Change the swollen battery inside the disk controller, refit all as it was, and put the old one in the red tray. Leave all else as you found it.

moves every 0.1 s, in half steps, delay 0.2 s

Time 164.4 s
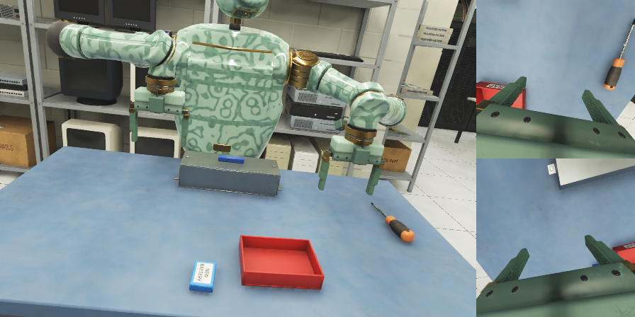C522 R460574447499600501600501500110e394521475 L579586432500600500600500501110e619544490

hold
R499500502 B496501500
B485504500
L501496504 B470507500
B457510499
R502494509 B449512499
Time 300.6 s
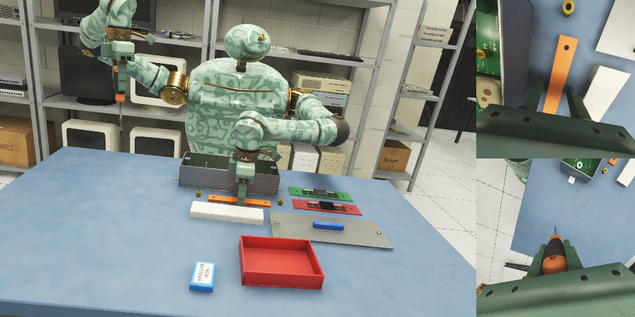C522 R423552488500600500559500419031e384526542 L517613459500600500500500400046e582562490

L494412519
L488420538
L481448563
L475476582
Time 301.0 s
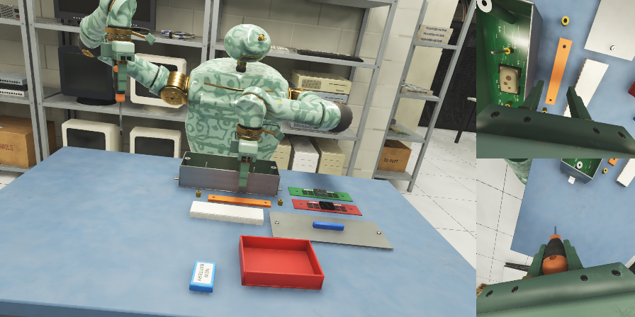C522 R423552488500600500559500419031e384526542 L516596462500600500500500400046e582549491

L473492590
L475498589
L481500571
L486500548e490496499
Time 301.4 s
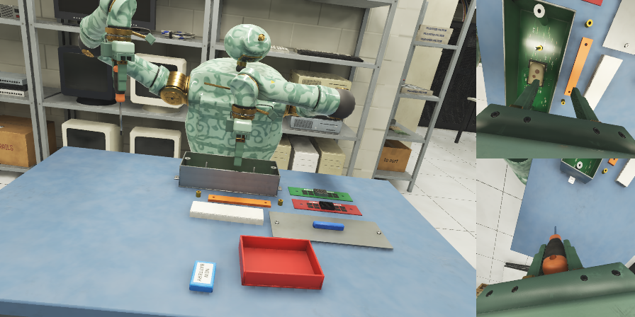C522 R423552489500600500559500419031e384526542 L511591479500600500500500400062e582542493

L493502525
hold
hold
hold
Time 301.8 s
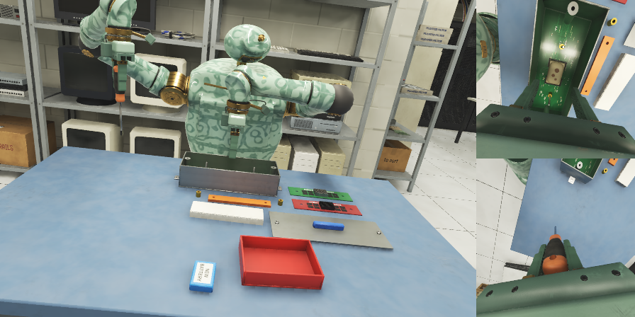C522 R423552488500600500559500419031e384526542 L508591488500600500500500400062e580542493

L499518502
L499538502
L499560502
L499572502
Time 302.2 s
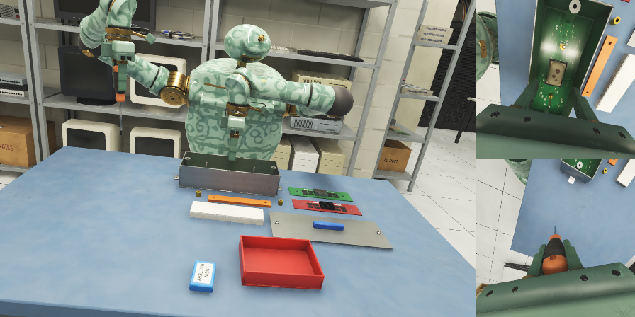C522 R423552489500600500559500419031e384526542 L508595488500600500500500400062e580545492

L499568502
L499554502
L499542502
L499534502e501532498
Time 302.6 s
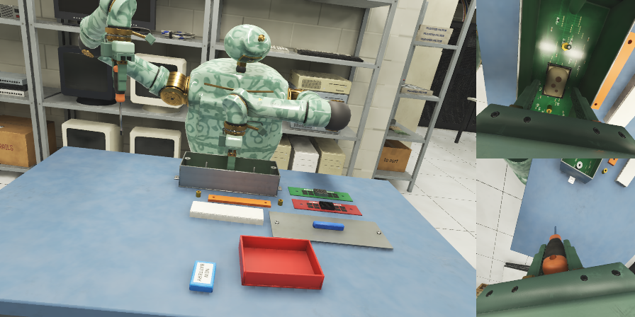C522 R423552488500600500559500419031e384526542 L508610488500600500500500400062e580555490

L500518500e498520499
Le500506500
hold
L501498502500500500477
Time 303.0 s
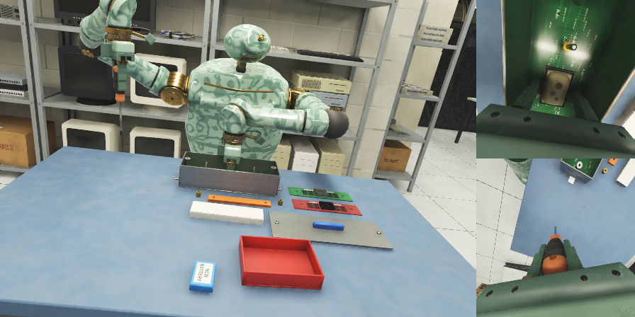C522 R423552489500600500559500419031e384526542 L508614488500600500500500400062e580559490

hold
hold
hold
hold
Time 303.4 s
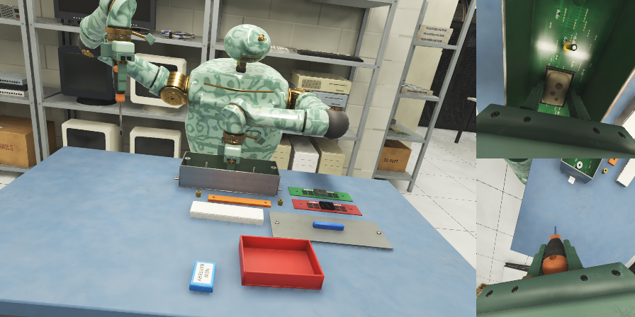C522 R423552489500600500559500419031e384526542 L508614488500600500500500400043e580559490

L500498500498500499495
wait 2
L500492500500500500500
L499484502
L499466502
L499446502
L502426501
L509414498
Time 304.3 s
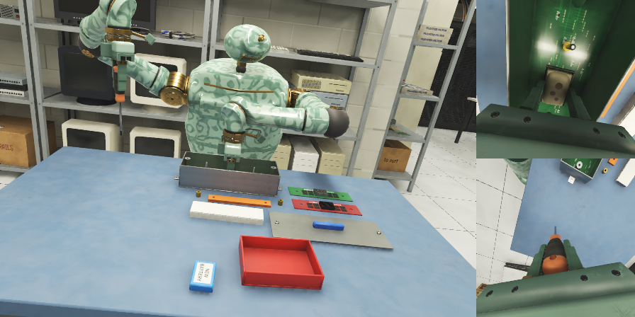C522 R423552489500600500559500419031e384526542 L508608489500600500500500400043e580554490

L534422500500496500500
L563442498501492498500
L587468497501490498500e579488524
L599490496500490500500e591506530
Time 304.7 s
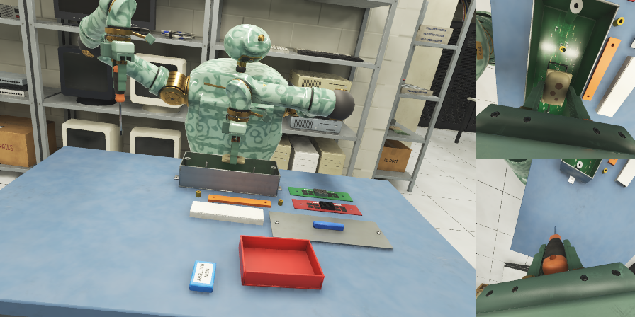C522 R423552489500600500559500419031e384526542 L513593488500600500502500400043e587542494

L604500494500488500500e595510537
L606502494501488498500
L604502496501488498500
L604500496501488498500
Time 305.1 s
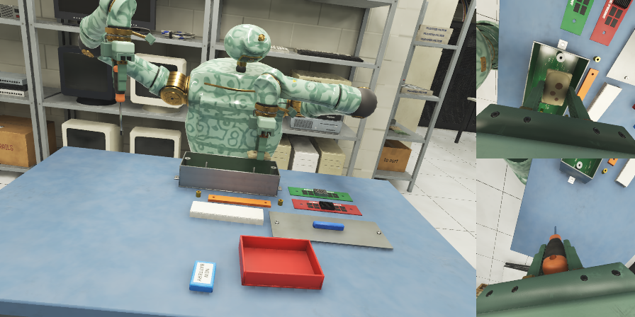C522 R423552489500600500559500419031e384526542 L535590487499600499510500401043e608544502

L606500496501488498500
L606502496501488498500
L604502496501488498500
L604500494501488498500
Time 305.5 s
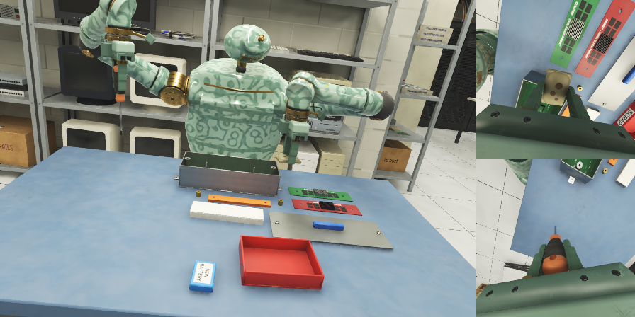C522 R423552489500600500559500419031e384526542 L557590485499600500520500402043e626546515

L604500494501488498500
L606502496501488498500
L606502496501488498500
L604502494501488498500
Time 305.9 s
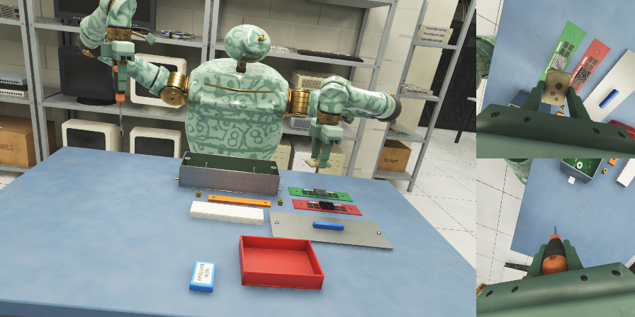C522 R423552489500600500559500419031e384526542 L583590484499600500529500404043e637551530

L604502494501488498500
L606500494501488498500
L606500496501488498500
L606502496501488498500
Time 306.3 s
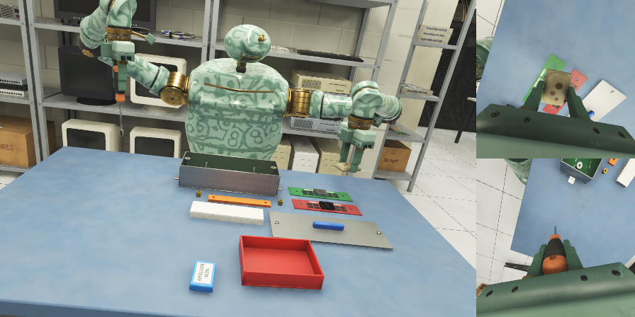C522 R423552489500600500559500419031e384526542 L603591482499600500537500407043e643554542

L604502494499488498500
L606500494499488498500
L606500494501488498500
L606502494501488498500
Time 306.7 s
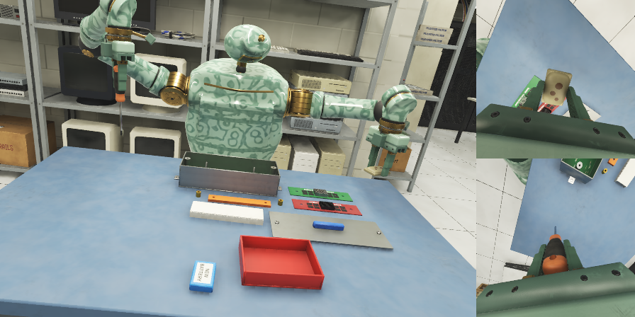C522 R423552489500600500559500419031e384526542 L628590481499600500546500411043e645557548

L606502494501488498500
L606500496499488498500
L606500496499488498500
L606500494501488498500
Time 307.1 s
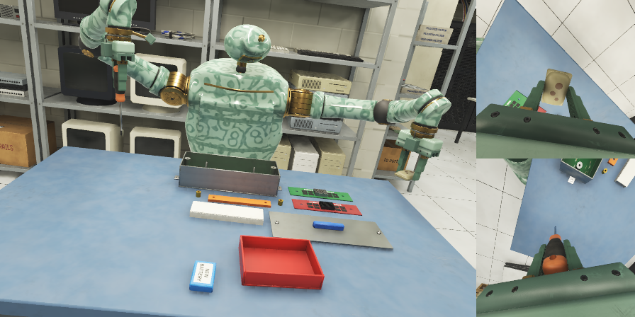C522 R423552489500600500559500419031e384526542 L648591480499600500553501415043e645557548

L604502494501488496500
L600502494499488496500
L578500496499490496500
L553500497501494496500
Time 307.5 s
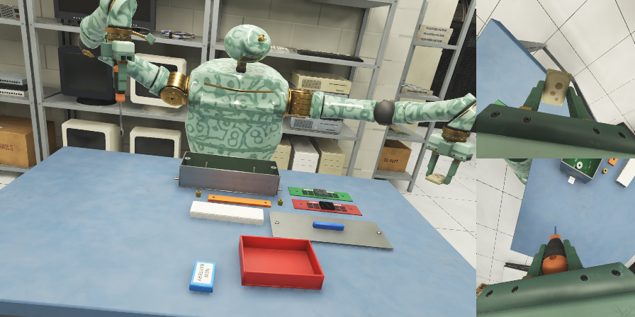C522 R423552488500600500559500419031e384526542 L674591478499600500561501421043e643556540

L529500500
hold
hold
hold
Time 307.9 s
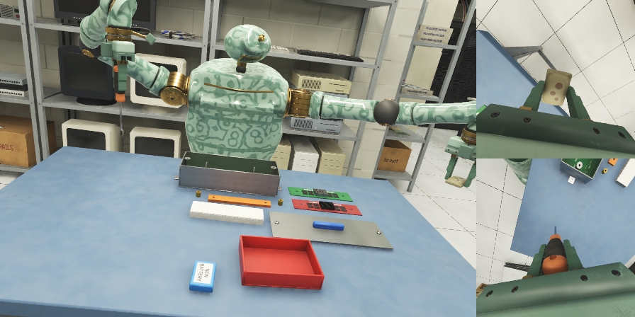C522 R423552488500600500559500419031e384526542 L681591478500600500563500423043e640555535

hold
hold
B500499497
B502497489
B503494477
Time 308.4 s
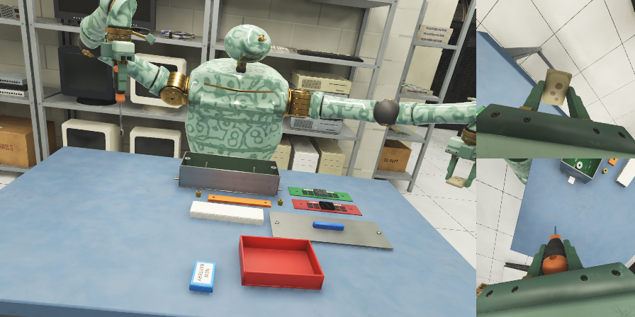C522 R423552489500600500559500419031e383526542 L681591477500600500563500422043e640555534

B505490464
B506487454
B507485445
B508482436
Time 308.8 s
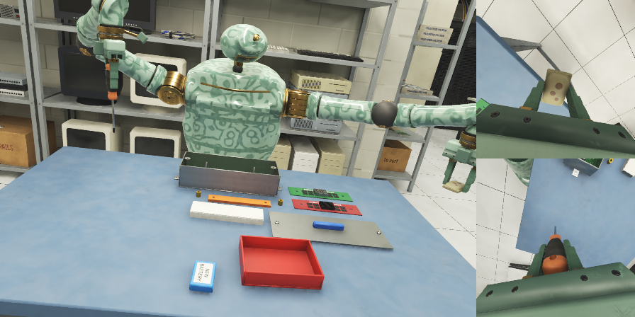C522 R411552495500600500552500415031e375526554 L667591462500600500556500417043e629555519

B508480430
B508480427
B509479425
B509479425
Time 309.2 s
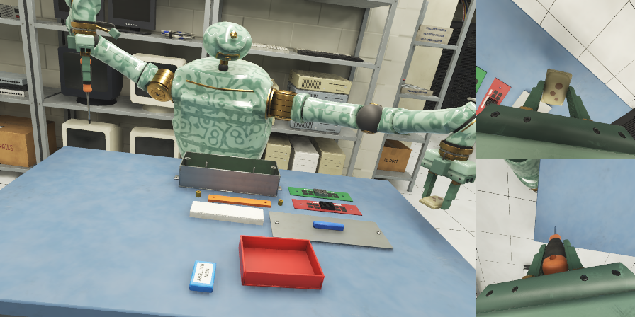C522 R384552513500600500534500406031e360526580 L629591430500600500539500408043e602555493

B509480428
B508481432
B508483438
B507485446
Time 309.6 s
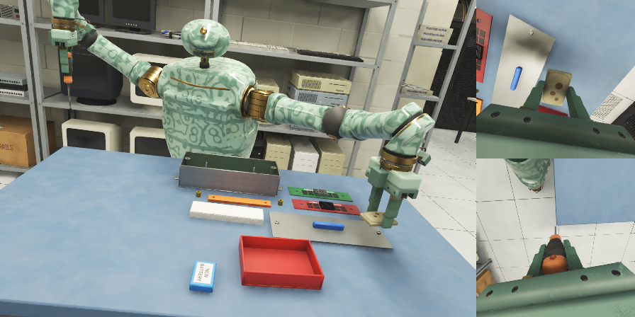C522 R357552543500600500509500400031e351526609 L573591402501600500515500401043e568555471

B506488457
B504491467
B502494478
hold
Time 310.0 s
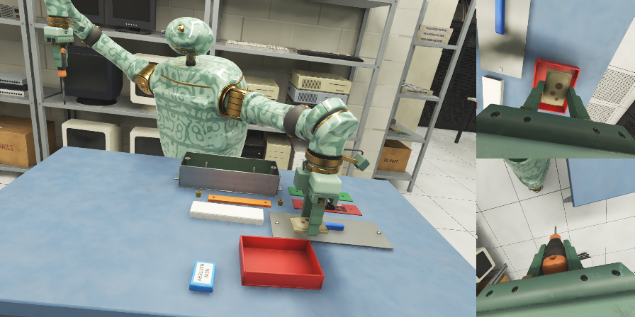C522 R347552561500600500496500400031e349526629 L543591393501600500502500400043e544555462

L502500501499500502500
hold
hold
hold
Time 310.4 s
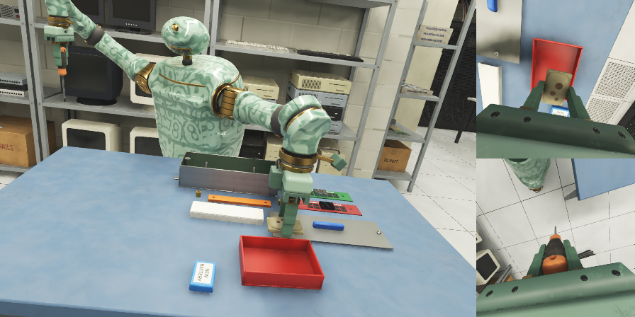C522 R345552565500600500494500400031e349526631 L537591392500600500499500400043e542555461

hold
hold
L502514509
L500534515500498500500
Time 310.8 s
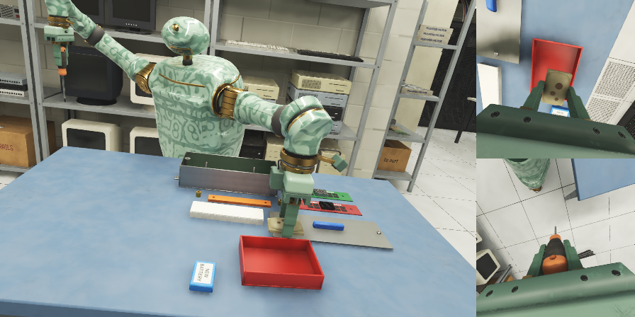C522 R345552565500600500494500400031e349526631 L537591392500600500499500400043e542555461

L503562511
L503582503
L500578500
L500562500
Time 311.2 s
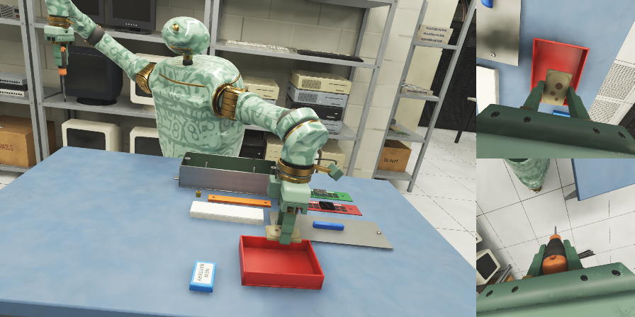C522 R345552565500600500494500400031e349526631 L537604393500600500500500400043e547560464

L501542502
L501526502
L501512502
hold
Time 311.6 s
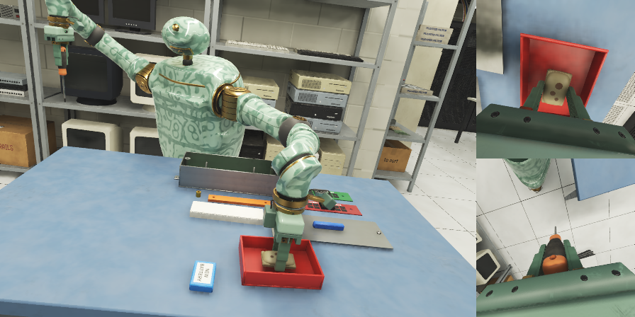C522 R345552565500600500494500400031e349526631 L537614393500600500500500400043e549563465

L500498500
L500498500
hold
hold
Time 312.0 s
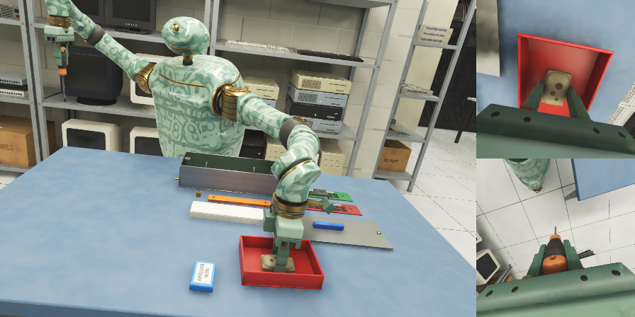C522 R345552565500600500494500400031e349526631 L537615393500600500500500400043e549563465

L502498501500500500519
hold
hold
L499500502
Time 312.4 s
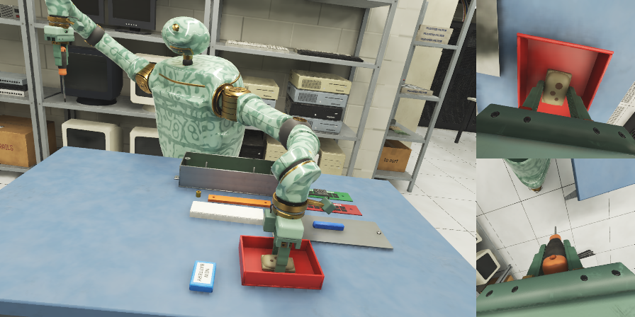C522 R345552565500600500494500400031e349526631 L537615393500600500500500400062e549563465

L499488502
L500468500
L500442500
L500416500
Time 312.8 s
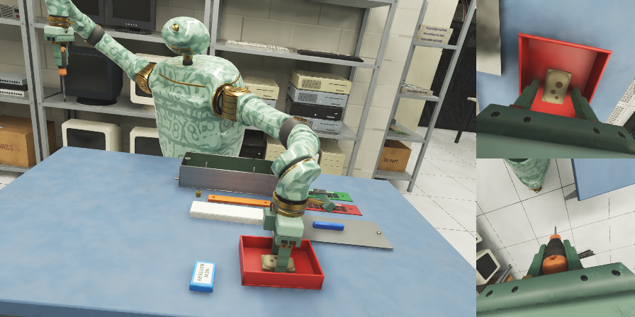C522 R345552565500600500494500400031e349526631 L537612393500600500500500400062e549563465

L494412498499492502500
L481426494498480501500
L474452490498470501500
L470478489497466503500
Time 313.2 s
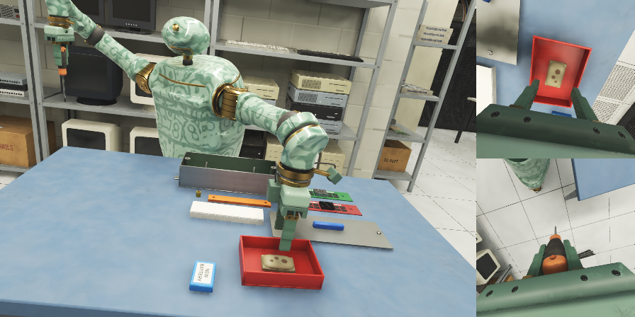C522 R345552565500600500494500400031e349526631 L535595393499600499507499400062e545557463

L468494488496464505500
L470500489496466505500
L470502489497466503500
L468504488497466503500
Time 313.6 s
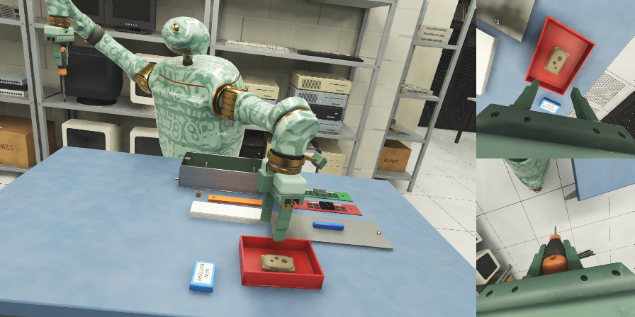C522 R345552565500600500494500400031e349526631 L528592390497600496533497406062e542556461

L470504489495464503500e494496498
L470504489495466503500e494494498
L470504489496466505500
L470504489496466505500
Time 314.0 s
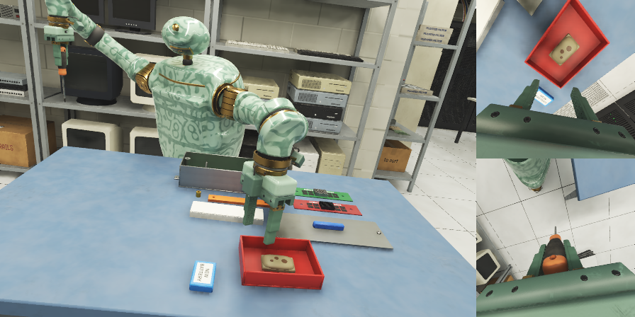C522 R345552565500600500494500400031e349526631 L521593387496600492557495418062e539555460

L470502489496466505500
L470502489496466505500
L470504489495464503500
L470504489495464503500
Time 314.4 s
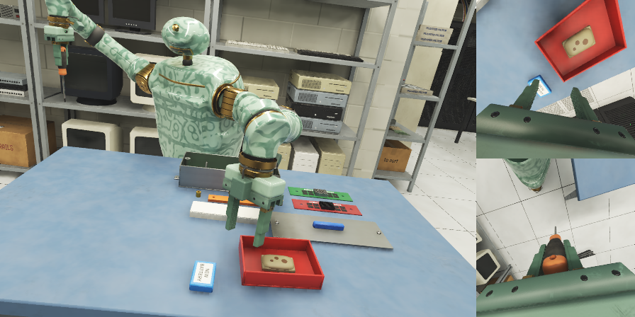C522 R345552565500600500494500400031e349526631 L514594385495599488577496436062e536555459

L472502489496466505500
L472502489496466505500
L470504489497466503500
L470504489497466503500
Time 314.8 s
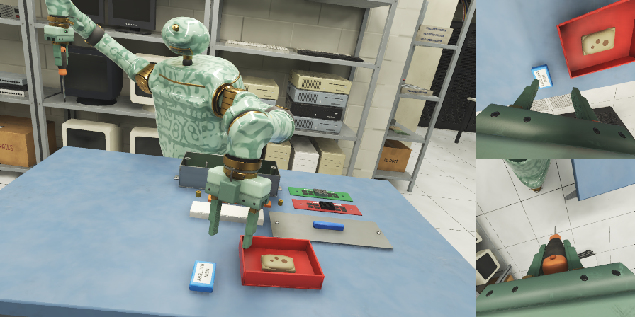C522 R345552565500600500494500400031e349526631 L508595382496599484592497460062e533555458

L470504489494466505500
L472504488494466505500
L478502491497472503500
L483500495498478501500
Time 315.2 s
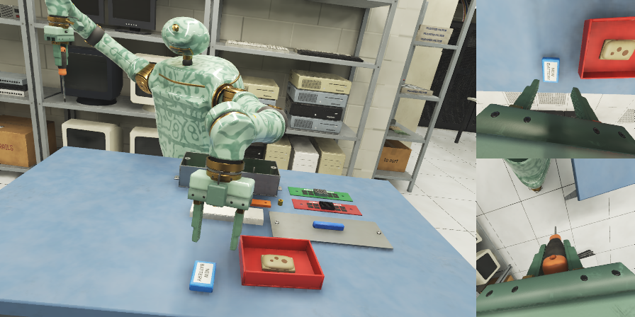C522 R345552565500600500494500400031e349526631 L500596379498598480599499488062e528555456

L489500497498486501500
hold
hold
hold
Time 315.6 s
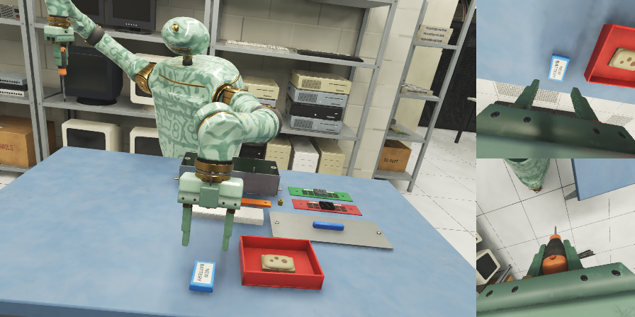C522 R345552565500600500494500400031e349526631 L498597378500598479600500497062e526555456

L501514502
L501530502
L503546503
L505556506500498500500
L503552505
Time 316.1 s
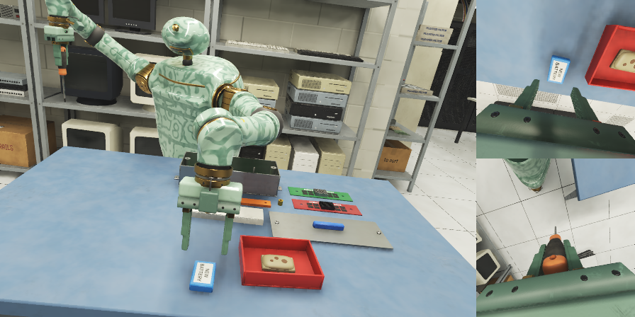C522 R345552565500600500494500400031e349526631 L498603378500598479600500497062e527558456

L501542502
L499534502e502506501
L501528502
L502514501
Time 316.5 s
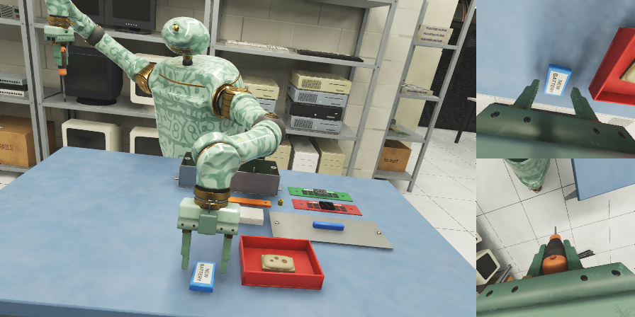C522 R345552565500600500494500400031e349526631 L499612379500598479600499497062e529562456

hold
hold
L499498502500500500472
hold
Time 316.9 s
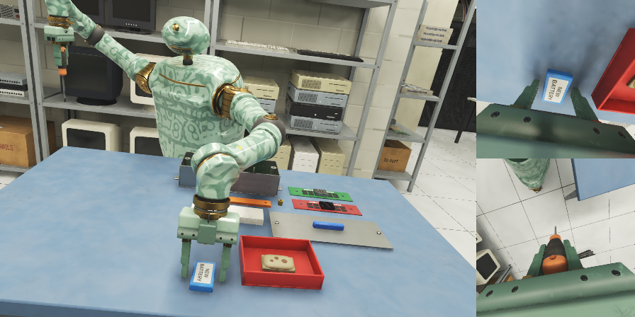C522 R345552565500600500494500400031e349526631 L499615379500598479600500497062e529562456

hold
hold
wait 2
L502478501
L502452501
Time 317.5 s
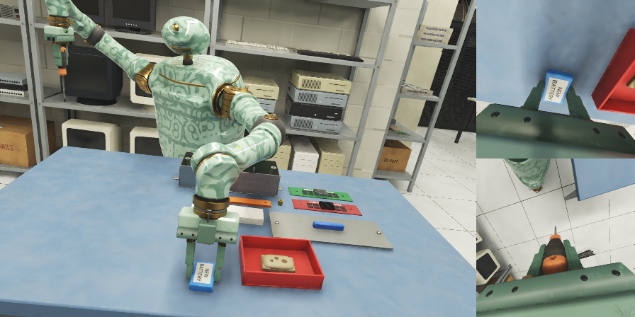C522 R345552565500600500494500400031e349526631 L498615379500598479600500497043e529562456

L499424502
L496406507500502500500
L484412525500512500500
L470430545500522500500
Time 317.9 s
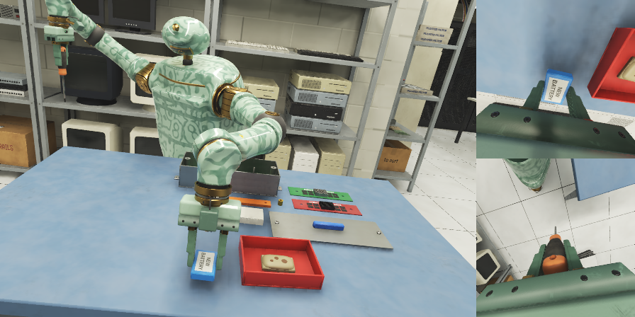C522 R345552565500600500494500400031e349526631 L498603379500598479600500497043e528557456

L458460563500530500500
L451486571502536501500
L448498574502536501500
L448502576502536501500
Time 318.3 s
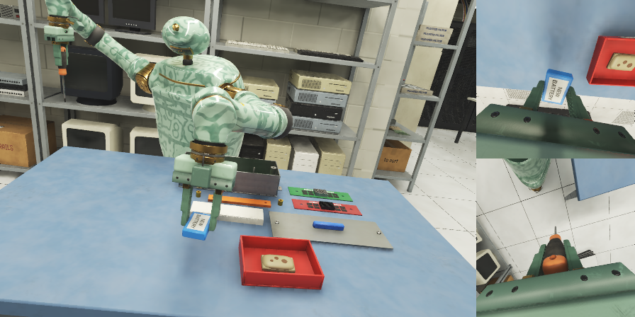C522 R345552565500600500494500400031e349526631 L491591390496598478598499479043e536555459

L449502579502536499500e519498508
L450502577502536499500e513496506
L448502576502538501500e509496505
L448502576502538501500e500500500
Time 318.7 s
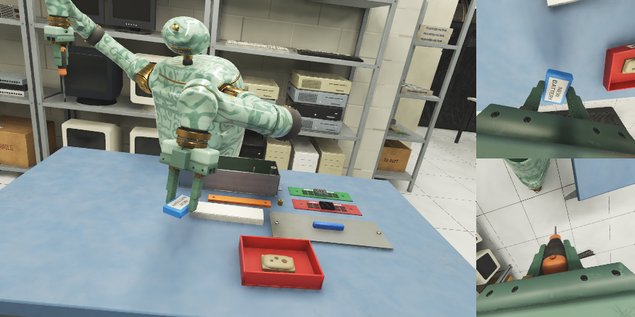C522 R345552565500600500494500400031e349526631 L479591408491598481587499451043e540555461

L450500577502536501500
L447502578502536501500
L448502576502536501500
L450500577502538501500
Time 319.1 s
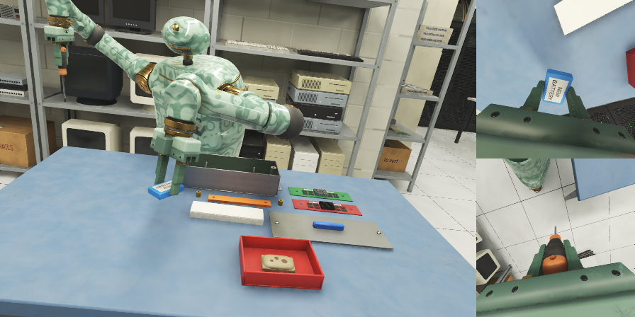C522 R345552565500600500494500400031e349526631 L469591422486598484573499431043e540555460

L450500577502538501500
L450502577502536501500
L450500577502536501500
L450500575502536501500
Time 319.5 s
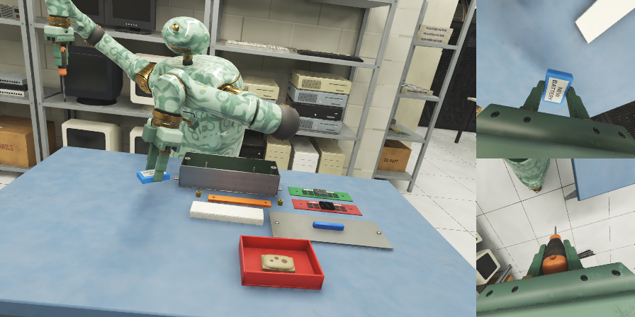C522 R345552565500600500494500400031e349526631 L456591441482598489547499412043e535554459

L450500575502536501500
L450500575500536500500
L452498575500536500500
L452498575502536501500
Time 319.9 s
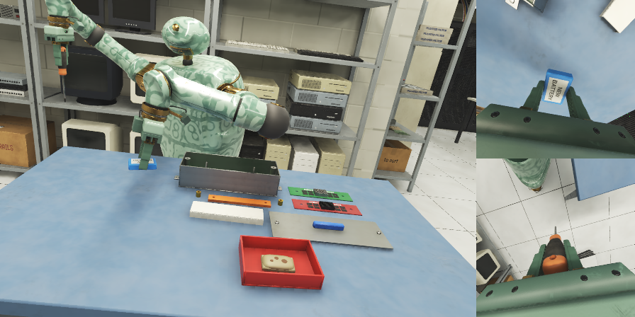C522 R345552565500600500494500400031e349526631 L446592455480598494525500403043e526554456

L452500575502536501500
L452500575500536500500
L453498574500534500500
L453498574501534502500
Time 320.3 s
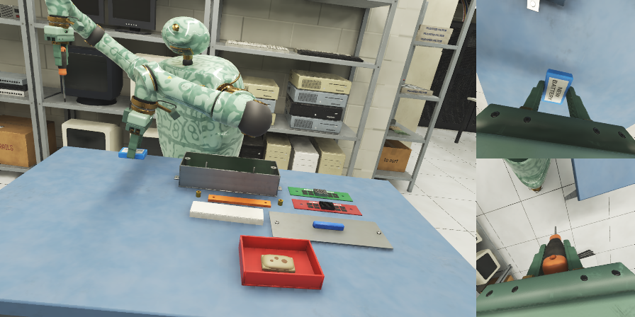C522 R345552565500600500494500400031e349526631 L435592472480598500497500400043e513552454

L452500575501536502500
L452500575502536501500
L453498574500536500500
L453498574500536500500
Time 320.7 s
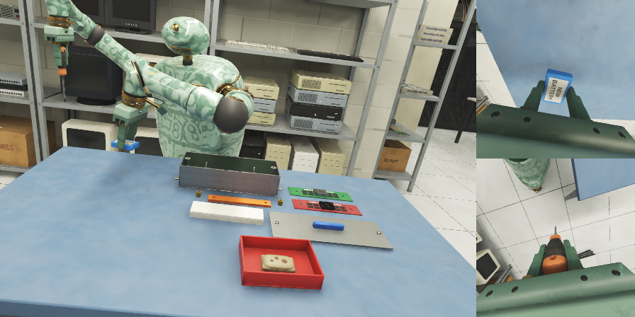C522 R345552565500600500494500400031e349526631 L425592489481598506470500405043e497552455

L453500574502536501500
L456500570501532502500
L467498555499526502500
L478498537499518502500
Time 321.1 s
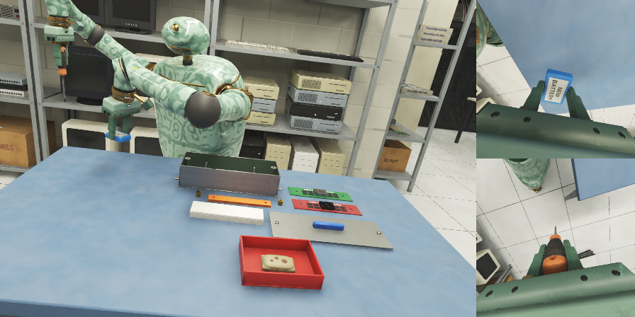C522 R345552565500600500494500400031e349526631 L414592505484598511445501416043e480552460

L488498519
L496498505502502501500
L502498501
L502498501500500500500
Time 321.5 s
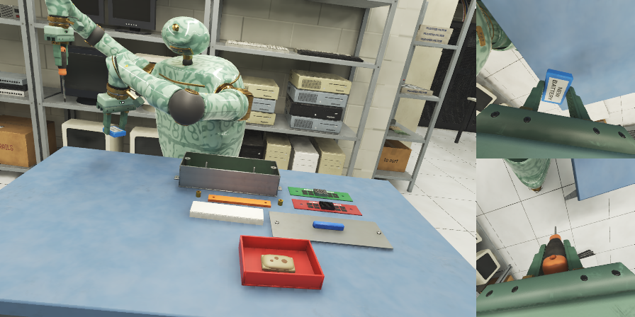C522 R345552565500600500494500400031e349526631 L409592512484598513436500423043e474552462

B500500501
B498502509
B495506525
B493511541
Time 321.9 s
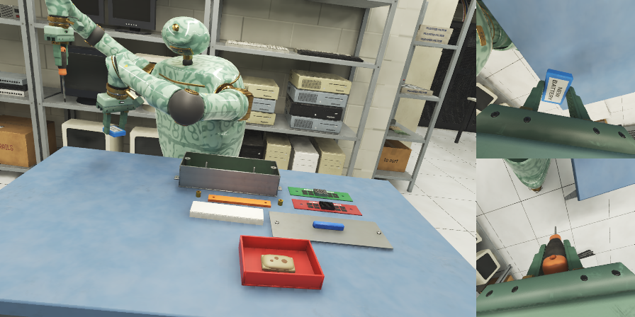C522 R345552564500600500495500400031e349526630 L410592511484598513437500422043e476552462

B490514554
B488515562
B488516565
L501498502 B489515561
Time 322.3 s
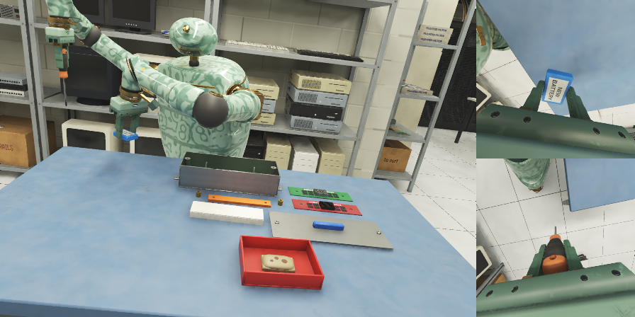C522 R356552546500600500508500400031e352526609 L427592502483598511448500415043e504552463

B490513553
B492510542
B495507526
B498503512
